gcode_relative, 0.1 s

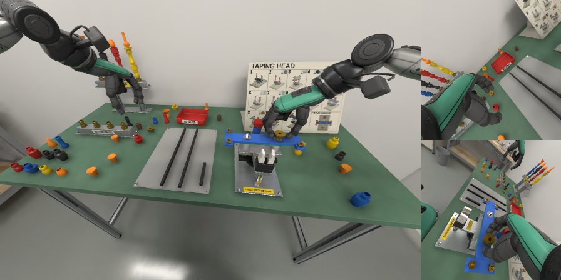R 506 -147 152, -1 -2 -100, 22 98 -2, 32, tips 15 23 125, 23 70 125, 6 70 125, -10 41 63, -22 39 58. L 526 304 215, -1 1 -100, -99 17 1, 56, tips 15 -11 125, 24 -82 126, 6 -82 125, -10 -40 66, -22 -39 59. Base. Head 7 31. Camera 165 10 406, 75 10 -65, 12 -99 -2

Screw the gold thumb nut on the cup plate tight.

T1 G91 G1 X0.3 Y-0.5 Z0.5 A0.2 B0.1 C12.1 S20.7
